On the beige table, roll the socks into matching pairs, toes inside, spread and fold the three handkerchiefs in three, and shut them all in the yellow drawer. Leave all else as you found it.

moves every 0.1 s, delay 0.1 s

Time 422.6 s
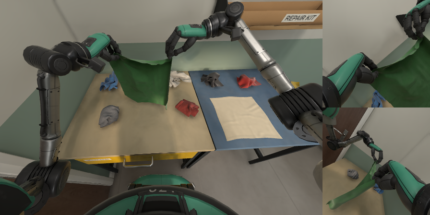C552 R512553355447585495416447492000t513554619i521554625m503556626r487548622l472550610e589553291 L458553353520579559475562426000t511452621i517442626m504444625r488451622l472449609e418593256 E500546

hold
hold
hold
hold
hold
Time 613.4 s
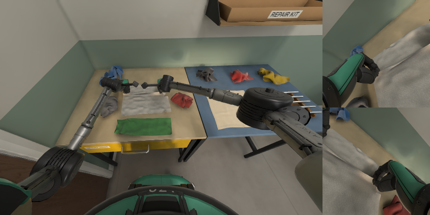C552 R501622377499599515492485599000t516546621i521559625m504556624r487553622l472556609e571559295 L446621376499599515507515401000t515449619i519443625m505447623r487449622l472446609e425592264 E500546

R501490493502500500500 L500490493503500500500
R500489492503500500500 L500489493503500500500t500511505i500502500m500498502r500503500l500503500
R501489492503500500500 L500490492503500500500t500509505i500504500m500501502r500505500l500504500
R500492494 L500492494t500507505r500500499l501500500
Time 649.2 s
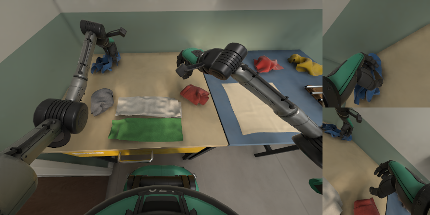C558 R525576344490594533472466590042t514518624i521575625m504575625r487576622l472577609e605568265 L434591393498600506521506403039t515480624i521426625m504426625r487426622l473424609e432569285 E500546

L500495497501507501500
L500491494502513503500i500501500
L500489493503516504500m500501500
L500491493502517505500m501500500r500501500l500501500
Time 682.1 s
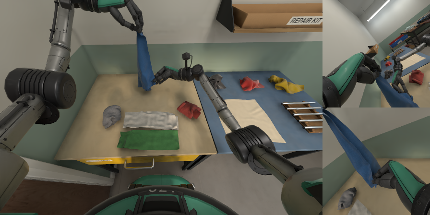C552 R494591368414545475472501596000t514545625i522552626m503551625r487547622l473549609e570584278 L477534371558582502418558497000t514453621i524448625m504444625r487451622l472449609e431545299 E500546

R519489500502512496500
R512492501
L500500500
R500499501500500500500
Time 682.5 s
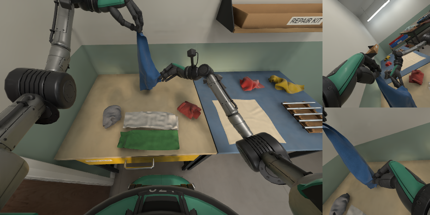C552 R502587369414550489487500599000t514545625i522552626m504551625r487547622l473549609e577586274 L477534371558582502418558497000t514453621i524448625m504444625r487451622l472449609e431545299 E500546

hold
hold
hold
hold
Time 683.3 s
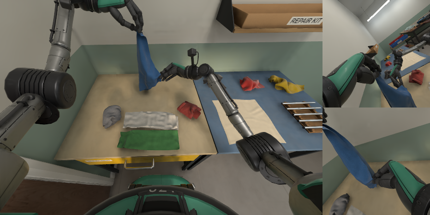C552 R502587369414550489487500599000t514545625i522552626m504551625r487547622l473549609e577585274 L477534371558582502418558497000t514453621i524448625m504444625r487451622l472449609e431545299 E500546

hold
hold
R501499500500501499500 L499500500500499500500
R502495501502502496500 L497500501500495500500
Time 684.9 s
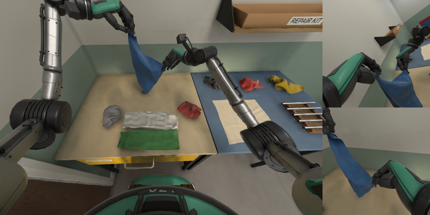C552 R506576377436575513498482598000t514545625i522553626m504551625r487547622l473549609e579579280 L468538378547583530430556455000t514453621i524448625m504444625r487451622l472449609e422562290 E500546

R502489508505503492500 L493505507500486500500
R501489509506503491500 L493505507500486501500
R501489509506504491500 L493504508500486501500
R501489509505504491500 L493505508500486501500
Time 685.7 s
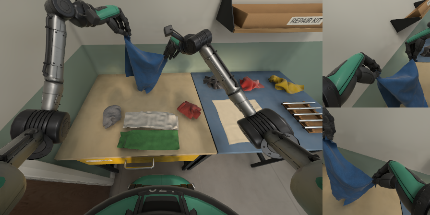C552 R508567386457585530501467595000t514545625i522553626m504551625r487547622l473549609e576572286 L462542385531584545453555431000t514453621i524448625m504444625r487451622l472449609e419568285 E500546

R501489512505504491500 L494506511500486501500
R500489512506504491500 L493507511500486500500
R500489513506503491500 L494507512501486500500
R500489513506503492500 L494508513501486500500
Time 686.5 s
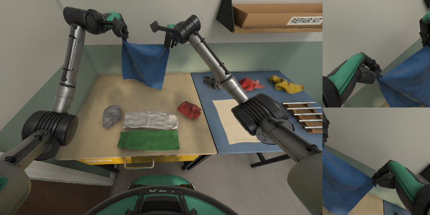C552 R509559397482587546500453589000t514546625i522553626m504551625r487547622l473549609e570564293 L456548396511584554482555418000t514453621i524448625m504444625r487451622l472449609e424571285 E500546

R500489516505503492500 L494508515500486500500
R499490515505503491500 L495508515500486500500t504479489
R500490515505503491500 L495509514500487501500
R499493509504502495500 L497505509501492501500
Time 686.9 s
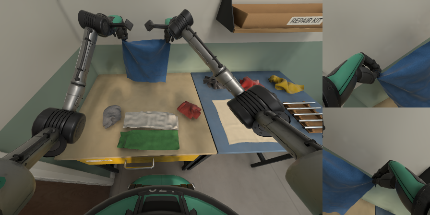C552 R510555404495585552498448585000t514546625i522553626m504551625r487547622l473549609e565559296 L453552402501584554499554416000t514453621i524448625m504444625r487451622l472449609e429571287 E500546

R500497503502501498500
hold
hold
hold
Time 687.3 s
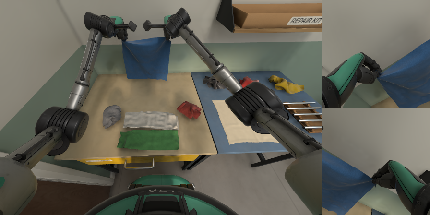C552 R510554405498584554497446584000t514546625i522553626m504551625r487547622l473549609e563557297 L452553404498583555502555417000t514453621i524448625m504444625r487451622l472449609e431571288 E500546

R500500500 L500500500
hold
hold
hold
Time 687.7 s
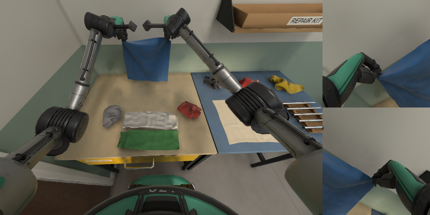C552 R510554405498584554497446584000t514546625i522553626m504551625r487547622l473549609e563557297 L452553404498583555502555417000t514453621i524448625m504444625r487451622l472449609e431571288 E500546

hold
hold
hold
hold
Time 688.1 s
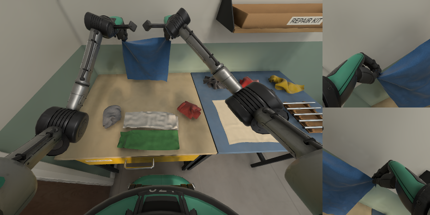C552 R510554405498584554497446584000t514546625i522553626m504551625r487547622l473549609e563557297 L452553404498583555502555417000t514453621i524448625m504444625r487451622l472449609e431571288 E500546

hold
hold
hold
hold
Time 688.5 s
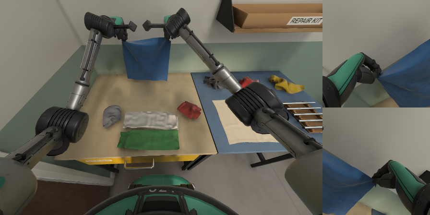C552 R510554405498584554497446584000t514546625i522553626m504551625r487547622l473549609e563557297 L452553404498583555502555417000t514453621i524448625m504444625r487451622l472449609e431571288 E500546

hold
hold
hold
hold
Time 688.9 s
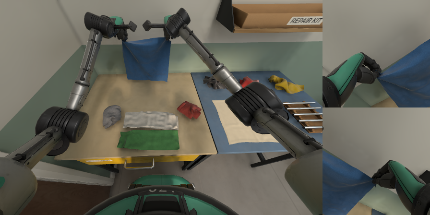C552 R510554405498584554497446584000t514546625i522553626m504551625r487547622l473549609e563557297 L452553404498583555502555417000t514453621i524448625m504444625r487451622l472449609e431571288 E500546

hold
hold
hold
hold
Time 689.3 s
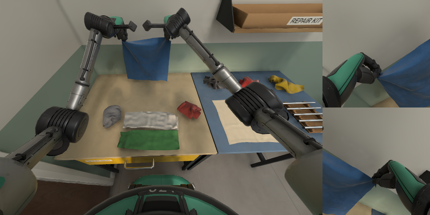C552 R510554405498584554497446584000t514546625i522553626m504551625r487547622l473549609e563557297 L452553404498583555502555417000t514453621i524448625m504444625r487451622l472449609e431571288 E500546

hold
hold
hold
R504503517501500500500e495490504 L500503517
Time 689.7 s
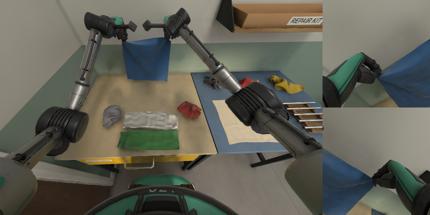C552 R510554405498584554497446584000t514546625i522553626m504551625r487547622l473549609e563557297 L452553404498583555502555417000t514453621i524448625m504444625r487451622l472449609e431571288 E500546

R507506533502500500500 L500507532501499500500
R508510533503500500500 L500511532502499500500e507483511
R506514520 L501514519503500500500e501493504
R504515500 L500515500502500500500e495507496
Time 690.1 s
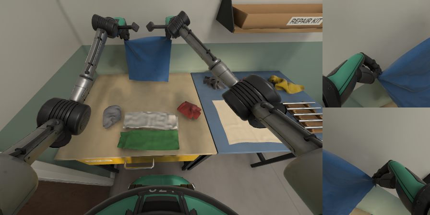C552 R512557416498583556497444583000t514546625i522553626m504551625r487547622l473549609e559552298 L452556414498583556503556417000t514453621i524448625m504444625r487451622l472449609e434565292 E500546

R502516484499500500500 L500516484500500500500e493517489
R502521472 L500520472498500500500
R501522468498500500500 L500521468498500500500
R501526468498500500500 L501525468498500500500
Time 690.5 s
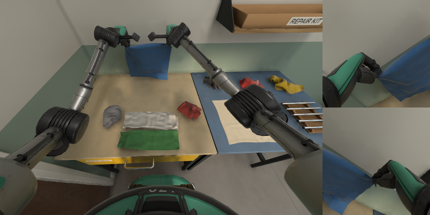C552 R513565409498583556497444583000t514546625i522553626m504551625r487547622l473549609e563559297 L452564408498583556503556417000t514453621i524448625m504444625r487451622l472449609e431571288 E500546

R501525471 L501525471
R501526473499500500500 L500526473
R501527474e515519485 L500527474499500500500
R501527474499500500500e515517485 L500527474
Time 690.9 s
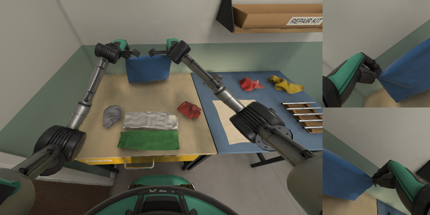C552 R513575398498584554497445584000t514546625i522553626m503551625r487547622l473549609e570569290 L453574396498584555503555417000t514453621i524448625m504444625r487451622l472449609e427581278 E500546

R502527474498500500500 L501527474498500499500
R501526475 L500526475
R501525476 L500525476
R501524477 L500524477
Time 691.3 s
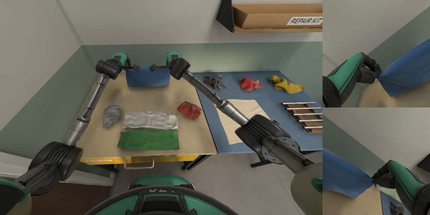C552 R514586387498585553497447584000t514546625i522553626m503551625r487547622l473549609e576576283 L453585386498584554503554416000t514453621i525448625m504444625r487451622l472449609e424589268 E500546

R501523478 L501523477
R501523478 L501522478
R500522478 L501521478
R500521479 L500521479
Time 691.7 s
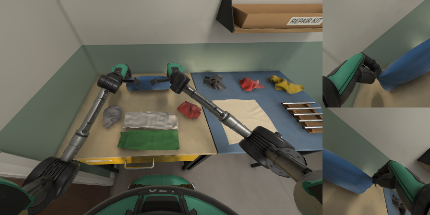C552 R514595378498585553497447585000t514546625i522553626m503551625r487547622l473549609e579582277 L454594377498584554503554416000t514453621i525448625m504444625r487451622l472449609e423594257 E500546

R501520480e508508487 L500521479
R501520480e509507487 L500520480
R501520480e508507486 L501520480
R501519480 L501519480
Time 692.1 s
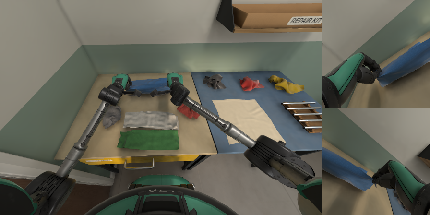C552 R514604370498585553497447585000t514546625i522553626m503551625r487547622l473549609e583586270 L454602368498584554503554416000t514453621i525448625m504444625r487451622l472449609e422597248 E500546

R501519480 L500519479e497503478
R500519479 L500518479e498503477
R500518479501500500500 L500518480501500500500e500503476
R501517480 L501518480e502503476
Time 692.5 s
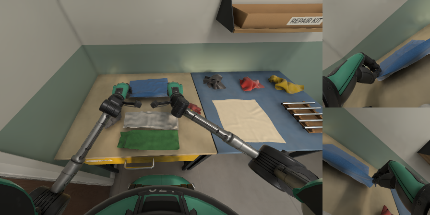C552 R515612362498585553497447584000t514546625i522553626m503551625r487547622l473549609e585589264 L454610360498584554503554416000t514453621i525448625m504444625r487451622l472449609e421599238 E500546

R501517480501500500500 L501517480502500501500e503503476
R501517481501500500500 L501516480e504502476
R500515481502500500500 L501515481502499500500e505501477
R500509488 L500509488e503500485
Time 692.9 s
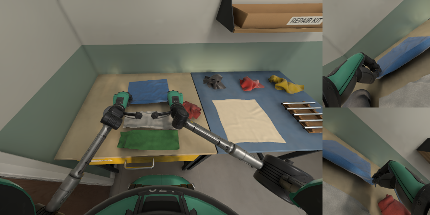C552 R515618354498583555497445583000t514546625i522553626m503551625r487547622l473549609e587592258 L454617352498583556502556417000t514453621i525448625m504444625r487451622l472449609e422600228 E500546

L500504495500500500500e501501494
hold
R501500501
hold
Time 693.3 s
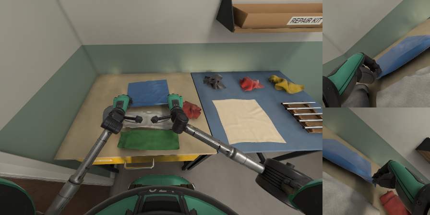C552 R515620351498583556497444583000t514546625i522553626m503551625r487547622l473549609e588592255 L454619350498583556503556417000t514453621i525448625m504444625r487451622l472449609e423600224 E500546

hold
hold
R500488509 L499488509
R499477519 L498477519
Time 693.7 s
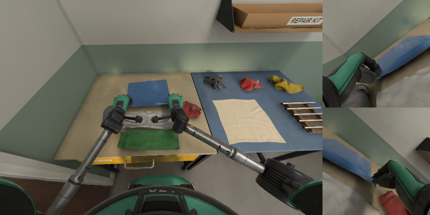C552 R515620352498583556497444583000t514546625i522553626m503551625r487547622l473549609e588592255 L454619350498583556503556417000t514453621i525448625m504444625r487451622l472449609e423601224 E500546

R499470526 L498469525
R499472526499500500500 L498471525499500500500
R500470525e495489522 L499470525
R500470524e495488522 L499470525
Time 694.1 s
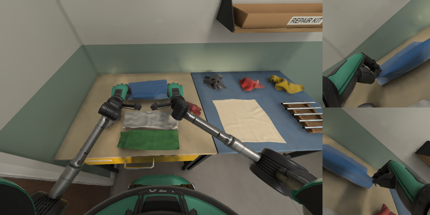C552 R515608362498583555497445583000t514546625i522553626m503551625r487547622l473549609e586590262 L454607360498583555503556417000t514453621i524448625m504444626r487451622l472449609e421600235 E500546

R500470525e494488522 L499470526
R500472526 L498472526
R499472527 L499472527
R499472527499500500500 L499472527499500500500
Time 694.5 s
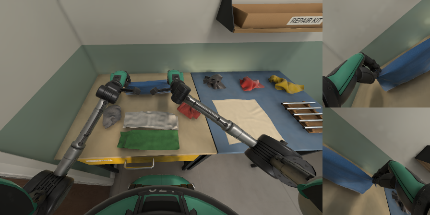C552 R515597372498583555497445583000t514546625i522553626m503551625r487547622l473549609e583585271 L453595370498583555503555417000t514452621i524448625m504444626r487451622l472449609e420597248 E500546

R500471526 L499472527
R500471527 L499472528
R499471527 L499472529
R499469529501500500500 L499471530501500500500
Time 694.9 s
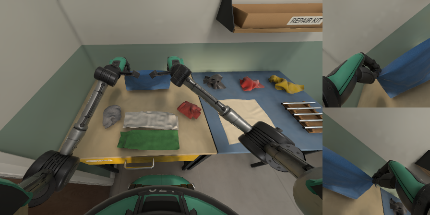C552 R514585383498584554497446584000t514546625i522553626m503551625r487547622l473549609e579580279 L453584382498584554503554416000t514452621i524448625m504444626r487451622l472449609e422592262 E500546

R500468529e489478521 L499471531
R499467530502500500500e488476521 L500470533502500500500
R500467530 L500470534
R499468530502500500500 L499471534
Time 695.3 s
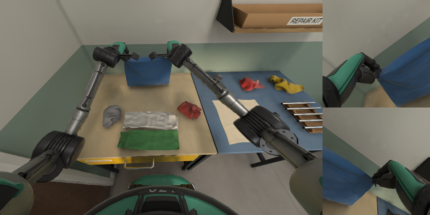C552 R513573395498583555497445583000t514546625i522553626m503551625r487547622l473549609e573571288 L452572395498583555503556417000t514452621i524448625m504444626r487451622l472449609e425584275 E500546

R499470530 L499473533502500500500
R499473530 L499475532
R499478528502500500500 L499480530
R500482527 L499483528502500501500
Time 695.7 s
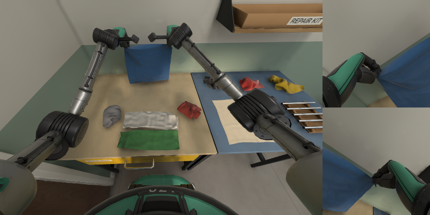C552 R513561408498583556497444583000t514546625i522553626m503551625r487547622l473549609e566561295 L452562408498583556503556418000t514452621i524448625m504444626r487451622l472449609e430573286 E500546

R500487525503501500500 L500488525
R500489523503501500500 L500491523503500501500
R499493521503500500500 L500494521503500500500e503480511
R500495518503500500500 L499496518503500500500e499480509
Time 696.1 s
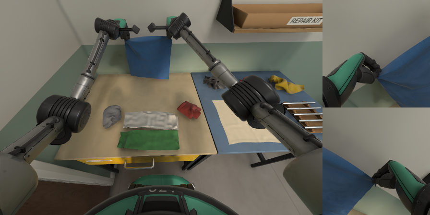C552 R513556418498581558497442581000t514546625i522553626m503551625r487547622l473549609e559553299 L452557419498581558503558419000t514452621i524448625m504444626r487451622l472449609e434564293 E500546

R500498511 L498498511e498487505
L499499504
L500501500501500500500
hold
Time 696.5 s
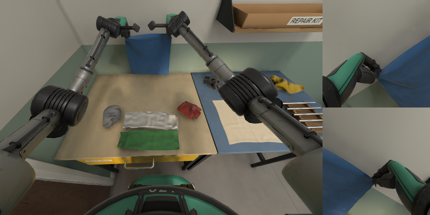C552 R513555422498580560497440580000t514546625i522553626m503551625r487547622l473549609e555549300 L451556423498580560503560420000t514452621i524448625m504444626r487451622l472449609e434558295 E500546

L500500500
hold
hold
hold
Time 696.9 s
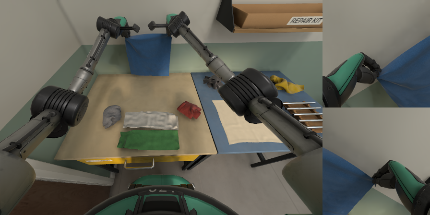C552 R513555422498580560497440580000t514546625i522553626m503551625r487547622l473549609e555549300 L451556423498580560503560420000t514452621i524448625m504444626r487451622l472449609e434558295 E500546

hold
hold
hold
hold
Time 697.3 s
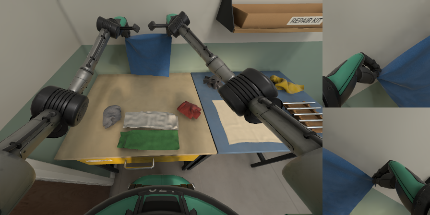C552 R513555422498580560497440580000t514546625i522553626m503551625r487547622l473549609e555549300 L451556423498580560503560420000t514452621i524448625m504444626r487451622l472449609e434558295 E500546

hold
hold
hold
hold
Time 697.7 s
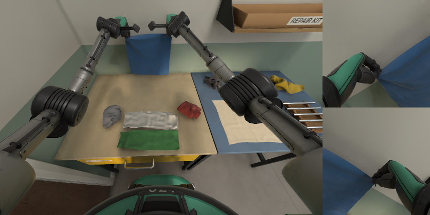C552 R513555422498580560498440580000t514546625i522553626m503551625r487547622l473549609e555549300 L451556423498580560503560420000t514452621i524448625m504444626r487451622l472449609e434558295 E500546

hold
hold
hold
hold
